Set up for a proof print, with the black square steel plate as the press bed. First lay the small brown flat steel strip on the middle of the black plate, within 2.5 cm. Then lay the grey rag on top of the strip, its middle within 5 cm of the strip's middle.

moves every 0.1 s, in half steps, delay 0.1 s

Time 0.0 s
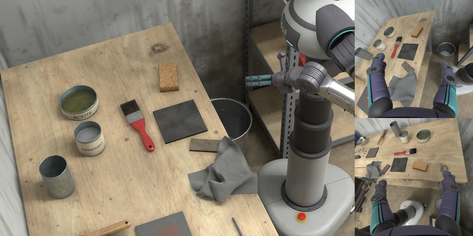C549 R501782628437560451451518585083t500450596i508549597m492549597e546798682 L526791526437553556577539550083t500550596i508451597m492451597e602784478

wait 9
L498500500
L489500494501494496500t500496500i500504500m500504500
L477500489499488490500t500493500i500507500m500507500
L466502483500482486500t500490497i500510497m500510497
L461504480498478484500t500489493i500510493m500510493
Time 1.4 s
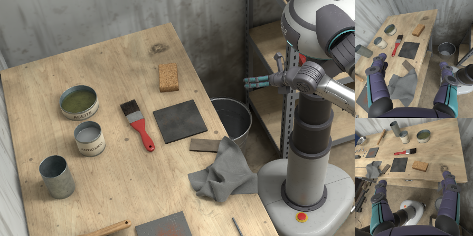C549 R501782628437560451451518585083t500450596i508549597m492549597e546798682 L524792524436555554576536554080t500546596i508455597m492455597e600782478

L457508479499476482500t500491492i500507494m500507494
L452512481499474480500t500494494i500504495m500504495
L452518483499472480500t500495498i500502500m500502500
L453524487499472480500t500486498i500511499m500511499
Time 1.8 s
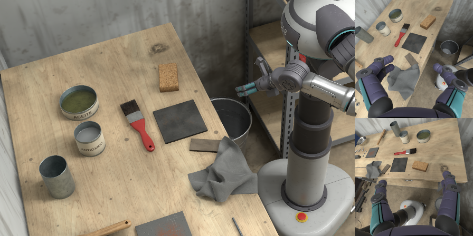C549 R501782628437560451451518585083t500450596i508549597m492549597e546798682 L514794520436565542570526567057t500534589i508466591m492466591e591773478

L457528490499474480500t500500499i500502498m500502498
L459534492499474478500t500493500i500508499m500508499
L460540496499472478500t500508500i500495498m500495498
L464546501499472480500t500500501i500501499m500501499
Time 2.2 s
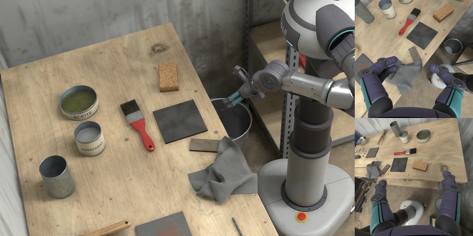C549 R501782628437560451451518585083t500450596i508549597m492549597e546798682 L504800517441575528558516580045t500528588i508472590m492472590e580765480

L465552505499472480500t500489497i500509497m500509497
L467558507499472480500t500503499i500497499m500497499
L470564512499472480500
L474570514499474480500
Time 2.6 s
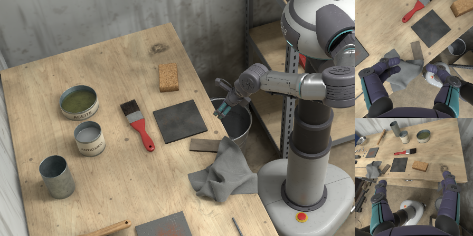C549 R500782628437560451451518585083t500450596i508549597m492549597e546798682 L496812517449585516541508591037t500524587i508475588m492475588e566760486

L477572519501476480500
L481570519501476482500
L485560518498480486500
L490546515499486490500
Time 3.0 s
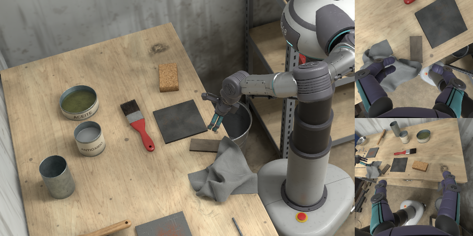C549 R500782628437560451451518585083t500450596i508549597m492549597e546798682 L491828521460592507524503597053t500533587i508468588m492468588e551763494

L495532509501492494500
L497520506501494496500
L497510504
L500504502
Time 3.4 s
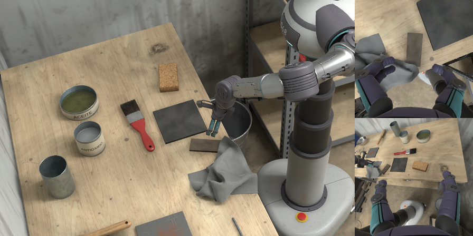C549 R500782628437560451451518585083t500450596i508549597m492549597e546798682 L490836523465594503516502599054t500533587i508468588m492468588e545767498

hold
hold
hold
L492516501
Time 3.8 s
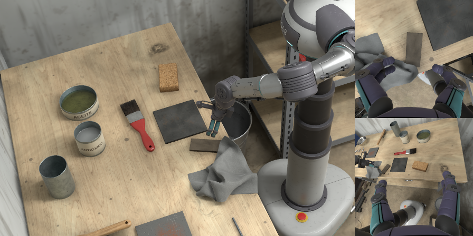C549 R500782628437560451451518585083t500450596i508549597m492549597e546798682 L489837524466594503516502599054t500533587i508468588m492468588e545767498

L484536502
L481550503
L479556505498498500500
L481560503
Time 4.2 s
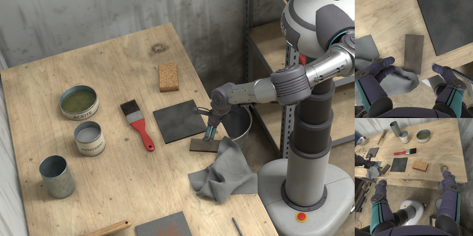C549 R500782628437560451451518585083t500450596i508549597m492549597e546798682 L486845524466594503515502599054t500533587i508468588m492468588e541772500

L488558502
L494548501
L498538500
L498526500
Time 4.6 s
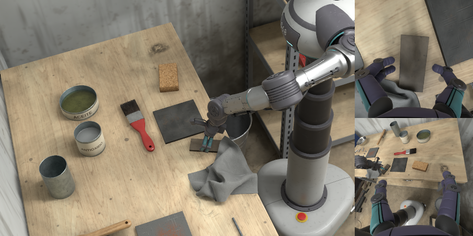C549 R500782628437560451451518585083t500450596i508549597m492549597e546798682 L483857525466594502515503599054t500533587i508468588m492468588e537781504

L500516500
L500508500
hold
L502506502
L502506502502500498500
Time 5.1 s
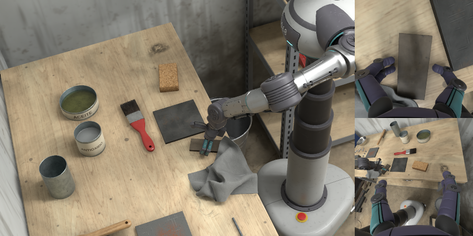C549 R501782628437560451451518585083t500450596i508549597m492549597e546798682 L483860525466594502515503599054t500533587i508468588m492468588e536784505

hold
hold
L502506500t500498498i500502499m500502499
L504508499t500495497i500505497m500505498
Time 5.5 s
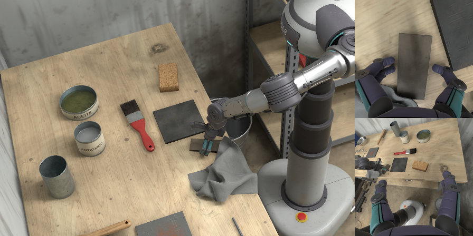C549 R501782628437560451451518585083t500450596i508549597m492549597e546798682 L483860525466594502515503599053t500533587i508468588m492468587e536784505

L504510501
Li500504498m500505499
L502506502t500496499i500504499m500505500
Lt500493500i500505500m500505500
Lt500499500i500505500m500503501
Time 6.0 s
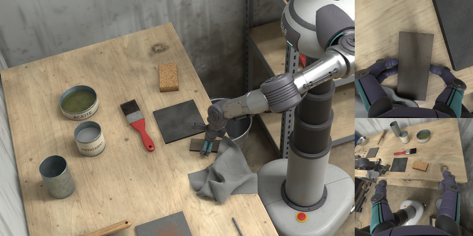C549 R501782628437560451451518585083t500450596i508549597m492549597e546798682 L483861524466594502515503599042t500527584i508474585m492473584e536784505

Lt500497499i500503499m500503500
Lt500491497i500508498m500509499
Lt500484495i500512496m500513497
Lt500484495i500513496m500514497
Lt500483494i500514496
hold
L500502500
L492496501
L482486501
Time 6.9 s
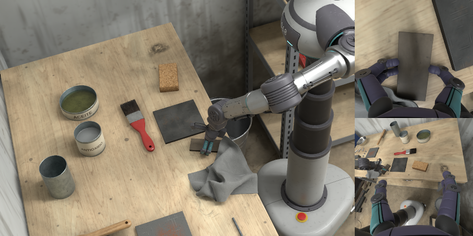C549 R501782628437560451451518585083t500450596i508549597m492549597e546798682 L483861525466594503515502599040t500526584i508475584m492475584e536784505

L473472506t500485493i500512496m500512496
L470462510t500484493i500513496m500513496
L474460512t500483492i500514495m500514495
L482460515
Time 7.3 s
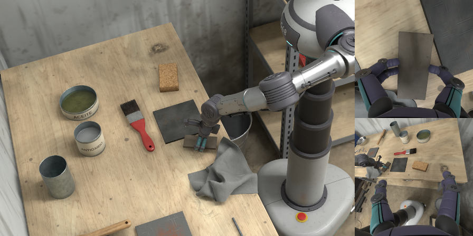C549 R500782628437560451451518585083t500450596i508549597m492549597e546798682 L478856526466594503515502599040t500526585i508475585m492475584e535784507

L491474509
hold
hold
hold
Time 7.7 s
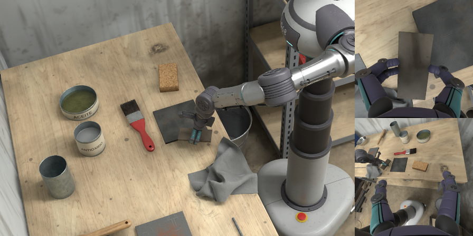C549 R500782628437560451451518585083t500450596i508549597m492549597e546798682 L475851528466594503515502599039t500526585i508475585m492475584e534782508

L491488521
L479478543
L471480560
L465490572
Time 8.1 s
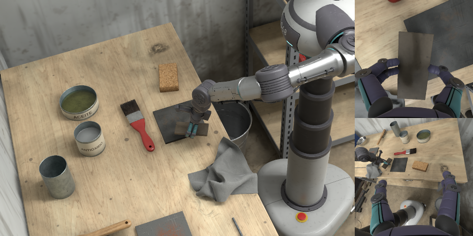C549 R500782628437560451451518585083t500450596i508549597m492549597e546798682 L472848534466594503515502599039t500526585i508475585m492475584e533782512

L463506573
L466520568
L477534549
L488542525
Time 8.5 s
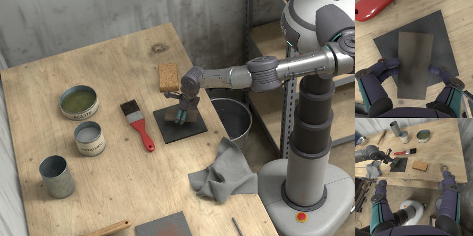C549 R500782628437560451451518585083t500450596i508549597m492549597e546798682 L464851549467594503515502599039t500526585i508475585m492475584e528789528

L497536510
L500522502
L500512498
L500506498
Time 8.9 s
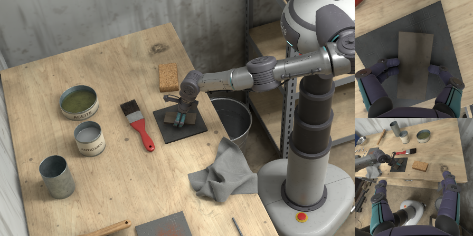C549 R500782628437560451451518585083t500450596i508549597m492549597e546798682 L464858551466594503515502599039t500526585i508475585m492475584e529798537

hold
hold
L500502500t500487494i500511497m500511497
L500500500t500495498i500504499m500504499
Lt500501500i500500501m500500501
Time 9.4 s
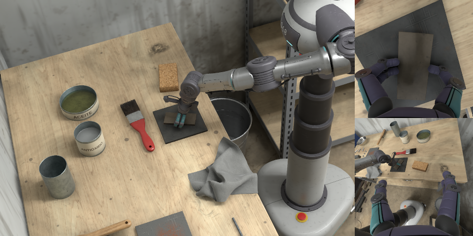C549 R501782628437560451451518585083t500450596i508549597m492549597e546798682 L464858551466594503515502599040t500526585i508475585m492475584e529799538

L500498498i500499500
L500496498t500501500i500498500m500499500
L500492498i500498500m500499500
L500476500t500503500i500497501m500498501
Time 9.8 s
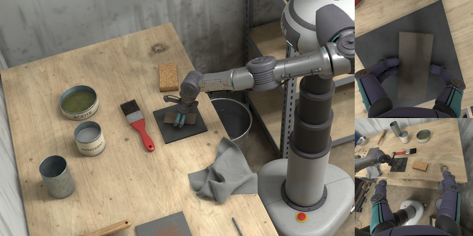C549 R500782628437560451451518585083t500450596i508549597m492549597e546798682 L464858551466594503515502599043t500528585i508474585m492473585e529799537

L502462500500498500500t500507503i500493504m500494504
L505454495500490502500t500509506i500491507m500491507
L508450489502480502500m500493505
L518446474502472502500t500503503i500496503
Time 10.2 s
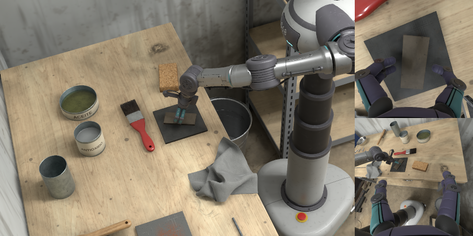C549 R500782628437560451451518585083t500450596i508549597m492549597e546798682 L464851551466594501511503599055t500534588i508468589m492467589e528791532

L530446458500468502500
L545456440502468502500
L555466427502470502500
L560476420502474502500e538438437
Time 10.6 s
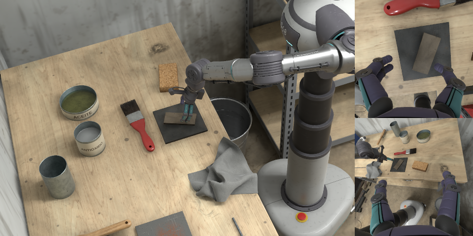C549 R500782628437560451451518585083t500450596i508549597m492549597e546798682 L470840541464593494488502599062t500537591i508464592m492464591e530776520

L563484418502478500500
L563490418500482500500
L563494416500484500500
L561498418500486500500
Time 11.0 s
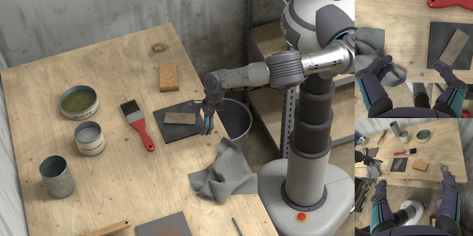C549 R500782628437560451451518585083t500450596i508549597m492549597e546798682 L484836523464593488471501596062t500537591i508464592m492464591e540765506

L558500420500488500500
L553500429500490500500
L543500440500492502500
L533502454500494500500
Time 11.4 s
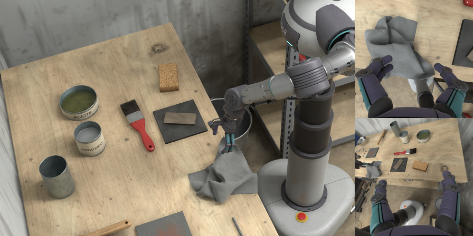C549 R500782628437560451451518585083t500450596i508549597m492549597e546798682 L497835506465593486462500592062t500537591i508464592m492464591e552762494

L523502467500496500500
L513500484
hold
hold
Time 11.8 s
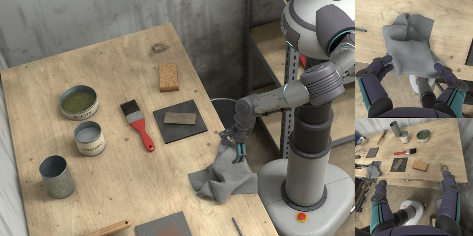C549 R500782628437560451451518585083t500450596i508549597m492549597e546798682 L502836498465592485459500591062t500537591i508464592m492464591e558762490

hold
Lt500501501m500499501
Lt500504503i500496503m500496503
Lt500509505i500492505m500492505
Lt500511504i500490504m500490504
Lt500508502i500492502m500492502
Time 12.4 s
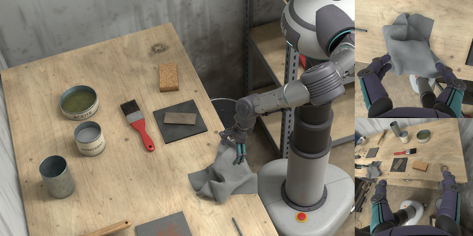C549 R500782628437560451451518585083t500450596i508549597m492549597e546798682 L502836498465592484459500591072t500542594i508459594m492459594e558762490

Lm500496501
hold
hold
hold
L493514495500500498500t500496500i500505500m500504500
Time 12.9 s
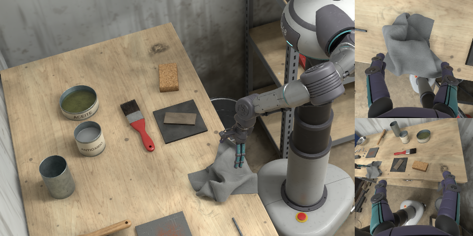C549 R500782628437560451451518585083t500450596i508549597m492549597e546798682 L502836498465592484459500591083t500550596i508451596m492450597e558762490

L485530492501500496500t500493500i500508500m500507500
L483542491503500496500t500490500i500510500m500510500
L485550494503500496500t500496500i500505500m500504500
L489552494503500496500t500498500i500504500m500504500
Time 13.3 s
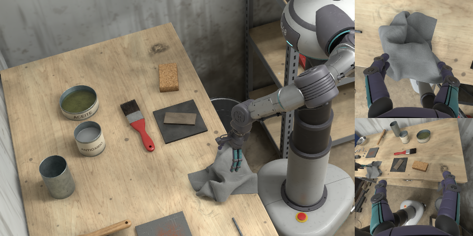C549 R500782628437560451451518585083t500450596i508549597m492549597e546798682 L499842497467593485459500591073t500543596i508459597m492458597e554765490

L492552497501500496500t500499500m500503500
L496546497t500498500
L498538500m500499500
L500528500t500492501i500508501m500507501
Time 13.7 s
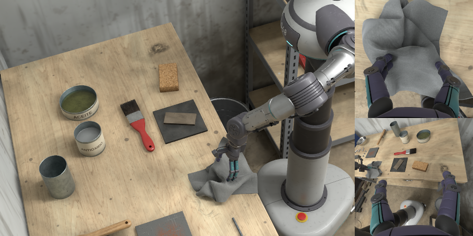C549 R500782628437560451451518585083t500450596i508549597m492549597e546798682 L498853496470594486459500591067t500540596i508462597m492462597e549773492

L500520500t500480500i500518500m500516500
L500510500t500470495i500525497m500525497
Lt500479496i500517497m500518498
Lt500491497m500511498
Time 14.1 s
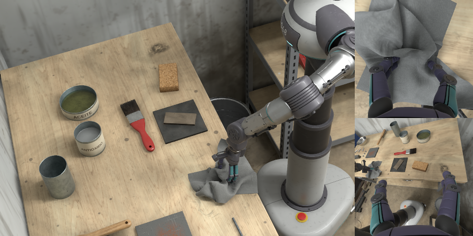C549 R501782628437560451451518585083t500450596i508549597m492549597e546798682 L497857496469594486459500591036t500523596i508478597m492474597e547776493

Lt500495499i500509499m500511499
Lt500498500i500506500m500507499
Lt500495499i500507499m500508499
Lt500490496i500510497m500510497
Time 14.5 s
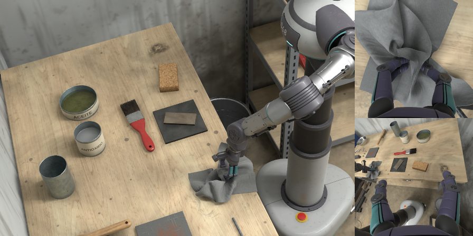C549 R500782628437560451451518585083t500450596i508549597m492549597e546798682 L497858496470594486459500591011t500511594i508490595m492488595e547776493

Lt500488495i500511497m500510497
Lt500490496i500510497m500509497
Lt500490496i500510497m500509497
Lt500489495i500511496m500510497
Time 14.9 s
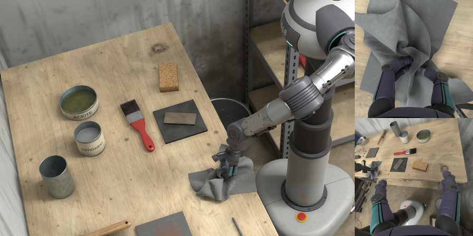C549 R500782628437560451451518585083t500450596i508549597m492549597e546798682 L497858496470594486459500591000t500506593i508495595m492494594e547776493

L500496500t500488494i500512495m500511496
L500482500t500487493i500513494m500512495
L500464500t500486492i500513493m500512494
L500450500t500485491i500514492m500513493
L500440500
